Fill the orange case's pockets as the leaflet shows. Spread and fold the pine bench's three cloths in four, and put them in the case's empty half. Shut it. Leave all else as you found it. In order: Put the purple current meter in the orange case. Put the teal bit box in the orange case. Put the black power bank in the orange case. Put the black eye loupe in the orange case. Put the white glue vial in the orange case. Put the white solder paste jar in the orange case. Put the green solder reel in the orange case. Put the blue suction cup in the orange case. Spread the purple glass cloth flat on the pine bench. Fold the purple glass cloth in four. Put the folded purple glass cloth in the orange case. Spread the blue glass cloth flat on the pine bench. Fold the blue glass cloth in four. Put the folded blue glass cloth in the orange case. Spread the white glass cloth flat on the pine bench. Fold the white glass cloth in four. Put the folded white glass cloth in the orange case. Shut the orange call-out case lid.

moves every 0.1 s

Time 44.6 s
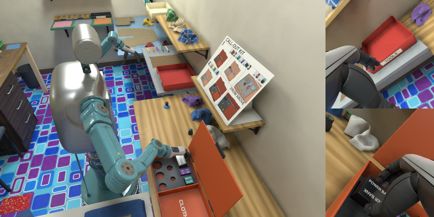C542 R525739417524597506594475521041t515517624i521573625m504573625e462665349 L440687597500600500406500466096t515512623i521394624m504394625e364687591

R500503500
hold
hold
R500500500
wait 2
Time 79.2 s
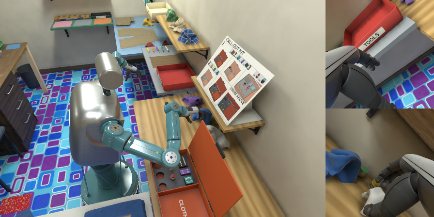C542 R550720477532594510589466529049t515515625i521579626m504579626e508707395 L440725597500600500406500466096t515512623i521394624m504394625e370730590

Re502468490
Re501468491
Re501468493
R500500500e500469496
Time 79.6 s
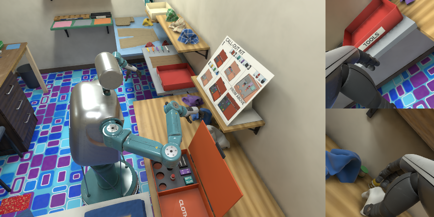C542 R550721477532594510590466529049t515515625i521579626m504579626e509694392 L440725597500600500406500466096t515512623i521394624m504394625e370730590

Re499479497
hold
hold
hold
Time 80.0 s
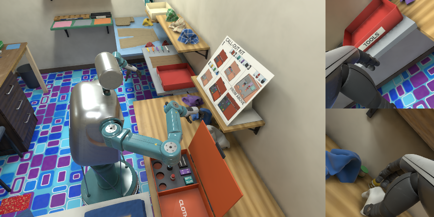C542 R550721477532594511590466529049t515515625i521579626m504579626e508688391 L440725597500600500406500466096t515512623i521394624m504394625e370730590

hold
R501500500
R505501501500502499500t500499500m500501500
R512502502500504498500
R522504505501507496500
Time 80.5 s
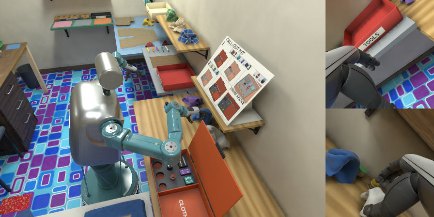C542 R552721478533594510590465526050t515515625i521579626m504579626e509689393 L440725597500600500406500466096t515512623i521394624m504394625e370730590

R531505506501510494500i500501500m500501500
R537507507501512493500e507505523
R539508507501512493500e507505525
R538508506501511495500e506506526
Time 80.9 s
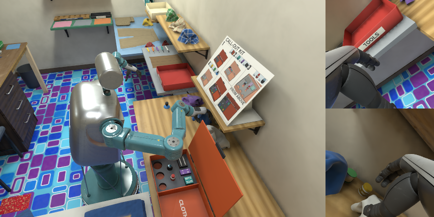C542 R567723480542590505590457512051t515514625i521580626m504580626e512691402 L440725597500600500406500466096t515512623i521394624m504394625e370730590

R537510504501510497500e504507524
R535510502501508501500e503505521
R533512500500506504500e502503519
R531513499500504506500
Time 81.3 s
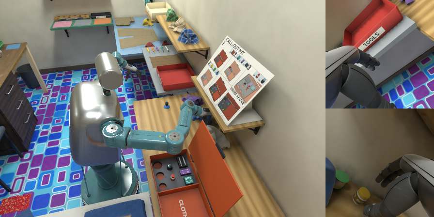C542 R581728481542591500591458501051t515514625i521580626m504580626e513693411 L440725597500600500406500466096t515512623i521394624m504394625e370730591

R530514499500504507500
R528515499500503508500
R525516499500502509500
R519517499501501510500
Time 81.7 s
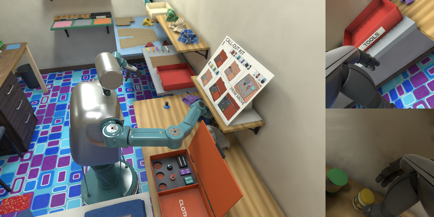C542 R593734480531595498595469497051t515514625i521580626m504580626e513695420 L440725597500600500406500466096t515512623i521394624m504394625e370730591

R515517500501500511500
R510516500501500511500
R505513500501500510500
R502508500500500508500
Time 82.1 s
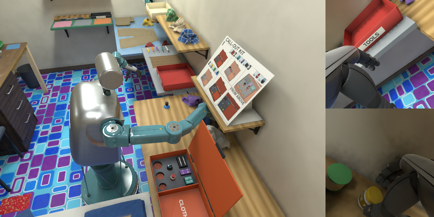C542 R596741480515599500599485496051t515514625i521580626m504580626e513696429 L440725597500600500406500466096t515512623i521394624m504394625e370730591

R501505501500500505500
hold
hold
hold
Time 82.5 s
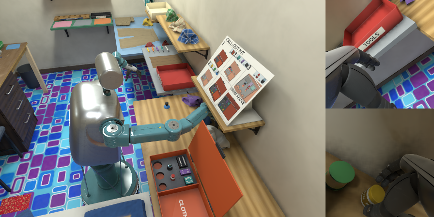C542 R597742480510599500599490496051t515514625i521580626m504580626e512696432 L440725597500600500406500466096t515512623i521394624m504394625e370730590

R500501499t500502500i500497500m500497500
Rt501504500m500498500
R500501500t500502500i500498500m500498500
Rt500505500i500495500m500495500
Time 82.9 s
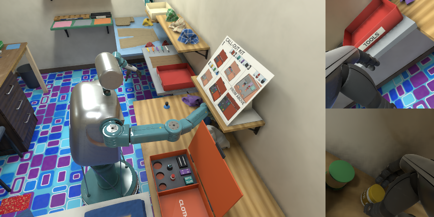C542 R597743480511599500599489496046t515517625i521577626m504578626e512696432 L440725597500600500406500466096t515512623i521394624m504394625e370730591

Rt500505500i500495500m500495500
Ri500494500m500495500
Rt500505500i500494500m500494500
Rt500505500i500494500m500495500
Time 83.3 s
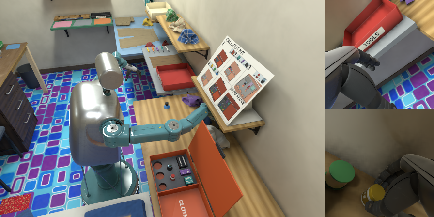C542 R597743480511599500599489496033t515522625i521570626m504571626e512696432 L440725597500600500406500466096t515512623i521394624m504394625e370730590

Rt500505500i500494500m500494500
Rt500502500i500498500m500499500
Rt500506499i500497499m500498499
Rt501510497i500495498m500498498
Rt501512497i500493498m500496499
Rm500496499
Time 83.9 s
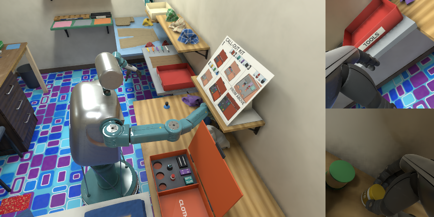C542 R597743480511599500599489496030t515524624i521568625m504569625e512696432 L440725597500600500406500466096t515512623i521394624m504394625e370730590

Rt501511498i499492498m500495499
hold
hold
R500497500500500498500
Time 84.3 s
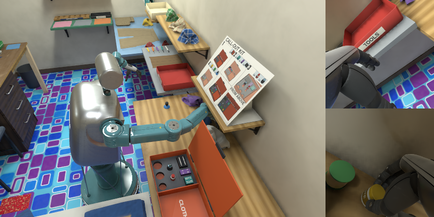C542 R597743480511599500599489496029t515524625i521568625m504569625e512696432 L440725597500600500406500466096t515512623i521394624m504394625e370730591

R498494500500500496500
R495488501499500492500
R492482503499499488500
R485477505500499485500e503492473
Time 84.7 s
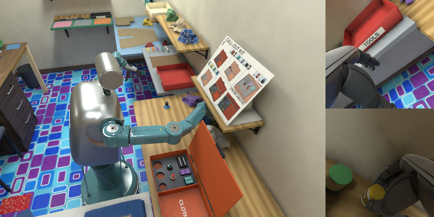C542 R595738481522598499598478497029t515524625i521568625m504569625e513696426 L440725597500600500406500466096t515512623i521394624m504394625e370730591

R478476505500498484500
R469478505500495487500
R463480504500493490500
R459483501500491493500
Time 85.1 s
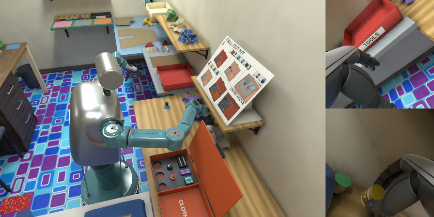C542 R584728483541591501591459502029t515524625i521568625m504568625e513693414 L440725597500600500406500466096t515512623i521394624m504394625e370730591

R457487499500490495500e496495470
R460489495500488498500e495493470
R463490492499487501500e494493469
R466493488497485504500e492493467
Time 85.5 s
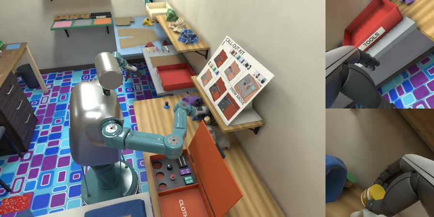C542 R567723482544589508588455517029t515524625i521568625m504568625e511691401 L440725597500600500406500466096t515512623i521394624m504394625e370730590

R469494486496483506500t500512498e489492464
R470494484496483507500e487492464
R470494484497483507500e486492466
R470495484497483507500
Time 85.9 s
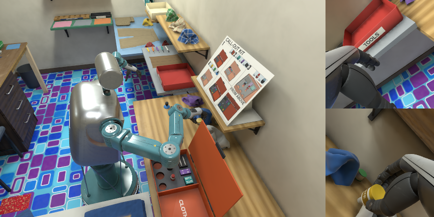C542 R554721476534593513584463540029t515524625i521568625m504568625e506688386 L440725597500600500406500466096t515512623i521394624m504394625e370730590

R470495483496483507500
R471494483496483507500
R472495482497483507500
R474496480497483507500
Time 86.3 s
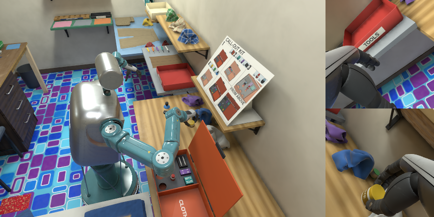C542 R541719469522596515575473560029t515524625i521568625m504568625e499686374 L440725597500600500406500466096t515512623i521394624m504394625e370730591

R476496477497483506500
R475496470496486505500
R474496461496489504500
R476496455496490504500
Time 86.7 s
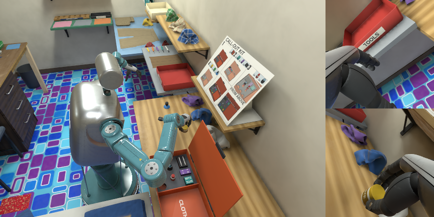C542 R530718456513598514563481575029t515524625i521568625m504568625e488686362 L440725597500600500406500466096t515512623i521394624m504394625e370730591

R479497452496491503500
R482498451496491503500
R482499450496491503500
R483498449496491503500
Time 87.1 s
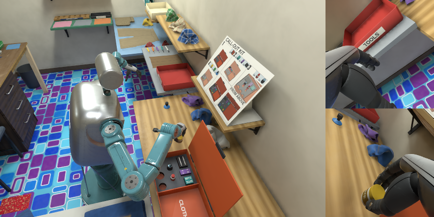C542 R521717436508599510553488584029t515524625i521568625m504568625e470688350 L440725597500600500406500466096t515512623i521394624m504394625e370730591

R483498450496491503500
R483498450496492503500e463509487
R483499450496492503500
R482500450496492503500
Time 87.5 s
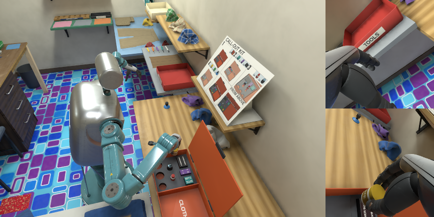C542 R513717416504600505543494590029t515524625i521568625m504568625e453692345 L440725597500600500406500466096t515512623i521394624m504394625e370730590

R481501450497493503500
R481502449
R481503450e464512499
R481507452e465513501
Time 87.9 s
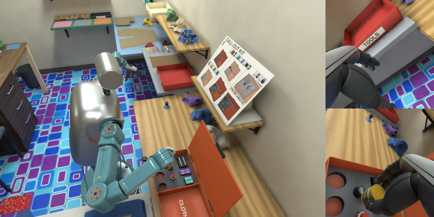C542 R505718395501600503538497592029t515524625i521568625m504568625e438696343 L440725597500600500406500466096t515512623i521394624m504394625e370730590

R483512458499500500500e470511503
R488517471
R495520485
R498522494
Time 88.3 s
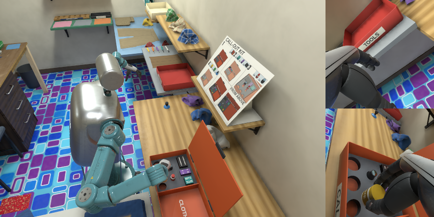C542 R500725383501600503538497592029t515524625i521568625m504568625e428700344 L440725597500600500406500466096t515512623i521394624m504394625e371730591

R499523497
R499521498
R500518499
R500512499
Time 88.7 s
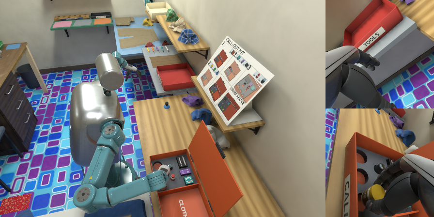C542 R499733382501600502538497592029t515524625i521568625m504568625e425700345 L440725597500600500406500466096t515512623i521394624m504394625e371730591

R500508499
hold
R500501500
hold
hold
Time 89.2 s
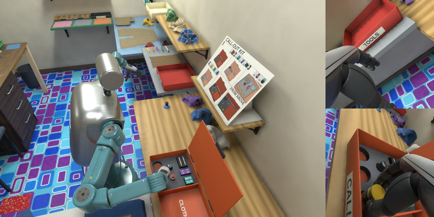C542 R499736382501600502538498592029t515524625i521568625m504568625e424701345 L440725597500600500406500466096t515512623i521394624m504394625e371730591

R500500500500499500500
R499501500500498500500
R499502500500497500500
R498502500500496500500
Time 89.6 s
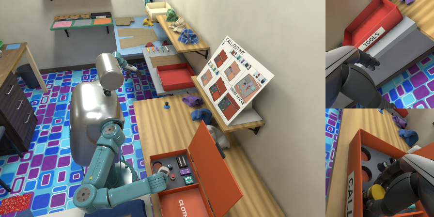C542 R499736382501600502535498594029t515524625i521568625m504568625e425701345 L440725597500600500406500466096t515512623i521394624m504394625e371730591

R499503500
R499504500
R500504500
R500505500e499503500
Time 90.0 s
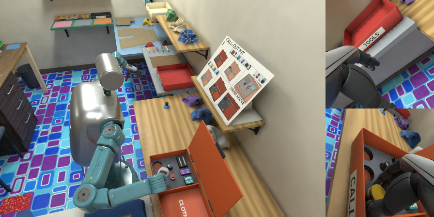C542 R499738382501600502533498594029t515524625i521568625m504568625e425701345 L440725597500600500406500466096t515512623i521394624m504394625e371730591

R500504500e500504500
R500503499
R500503500500499500500
Rt499512497i500493499
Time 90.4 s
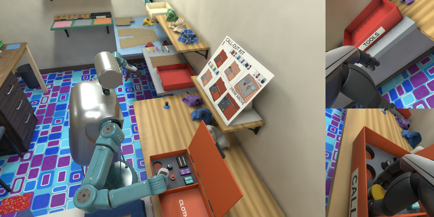C542 R499739382501600502533497595029t515524625i521568625m504568625e425702345 L440725597500600500406500466096t515512623i521394624m504394625e370730590

hold
hold
hold
Rt501509498i500495499m500497499
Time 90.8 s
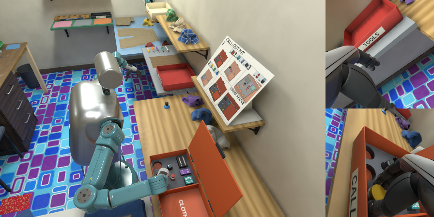C542 R499739382501600502533497595029t514524625i521568626m504569626e425702345 L440725597500600500406500466096t515512623i521394624m504394625e370730590

Rt500503500i500498500m500499500
R500500501t500499500i500501500m500501500
Rt500499500i500501500m500501500
Rt500499500i500502500m500502500
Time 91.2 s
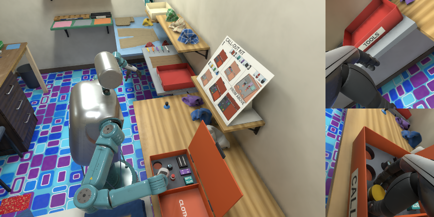C542 R499739382501600502533497595033t513522625i521569626m504570626e425702345 L440725597500600500406500466096t515512623i521394624m504394625e370730590

Rt500498500i500503500m500503500
Rt500497500i500503500m500503500
Ri500504500
hold
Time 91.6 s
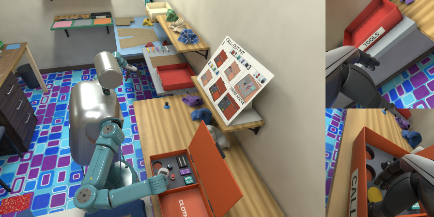C542 R499739382501600502533497595039t513519625i521573626m504573626e425702345 L440725597500600500406500466096t515512623i521394624m504394625e370730590

Rt501500500i500501500
R500497500t501501500
R500494500t501501500
R500487500
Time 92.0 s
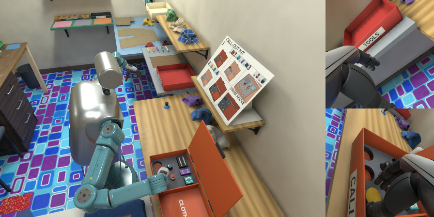C542 R499737382501600502533497594038t514520625i521574626m504574626e425701345 L440725597500600500406500466096t515512623i521394624m504394625e370730590

R500480501m500500499
R501475503
R502473505
R507474514501502500500t501499499i500501499m500501500e514497498
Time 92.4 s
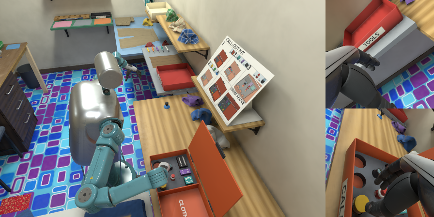C542 R499727384501600502533497594038t514520625i521574626m504573625e427699344 L440725597500600500406500466096t515512623i521394624m504394625e370730590

R513479528501504500500e522497498
R518486540502506500500t501498500i500502500m500502501
R519490546502506500500m500502500
R520492548502506499500t500497500i500503500m500503500
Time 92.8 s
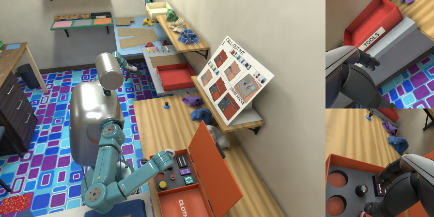C542 R507721400501600504540496591042t515518624i521576626m504575625e438697343 L440724597500600500406500466096t515512623i521394624m504394625e371730591

R521494549502506499500t500498500i500502500
R521496549503508498500t500498500i500502500m500502500
R521497549504509497500
R521498549504510497500t500498500i500502500m500502500
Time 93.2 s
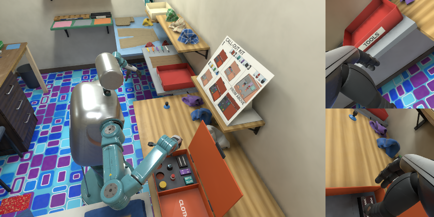C542 R516719421504600507550491586046t515516624i521578626m504578625e454692345 L440725597500600500406500466096t515512623i521394624m504394625e371730591

R521499549504511497500
R521500549504512496500t500498500i500502500m500502500
R521500549504512496500
R521501549504511496500t500498500i500502500m500502500e546490524
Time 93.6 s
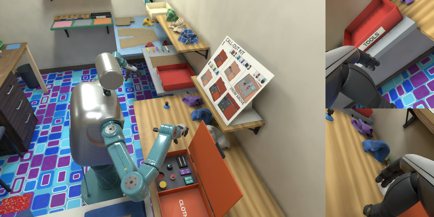C542 R524719441510599511563485576050t515514624i521580626m504580625e472689351 L440725597500600500406500466096t515512623i521394624m504394625e371730591

R521501549504511496500e545489529
R522500548504512496500t500498500i500502500m500502500
R524501547504512496500t500498500
R528502543504512496500
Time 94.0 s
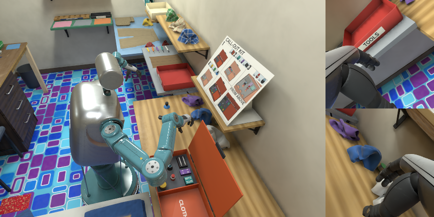C542 R534719461516598514574479564054t515512624i521582626m504582625e491685365 L440725597499600500406500466096t515512623i521394624m504394625e370730591

R531503538504512495500
R534504533504512493500
R537504527504512492500
R539505522504511492500e517504530
